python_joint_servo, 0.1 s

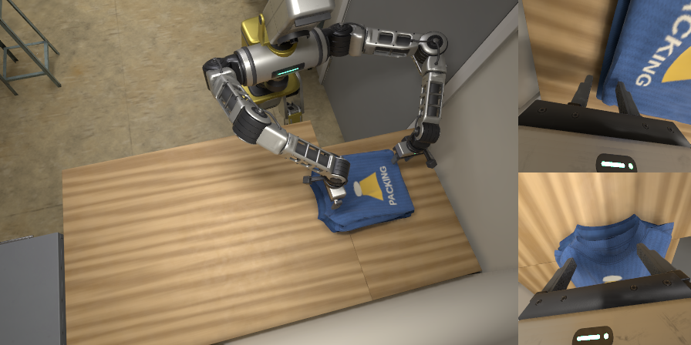R joints 115 1 -129 73 -48 60 148, 495 16 124, 0 10 -100, -100 10 1, 110. L joints 107 58 -121 92 -81 74 23, 467 344 82, 0 0 -100, -13 -99 0, 43. Torso joints 374. Base. Camera 748 -375 1223, -34 16 -93, 36 93 3
right.servo_j([2.006, 0.012, -2.258, 1.273, -0.830, 1.055, 2.588])
right.gripper.move(0.110)
left.servo_j([1.872, 1.012, -2.113, 1.604, -1.416, 1.288, 0.396])
left.gripper.move(0.043)
torso.move(0.374)
base.move(0.000, 0.000, 0.000)

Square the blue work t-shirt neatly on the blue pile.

left.servo_j([1.905, 1.020, -2.096, 1.616, -1.404, 1.334, 0.400])
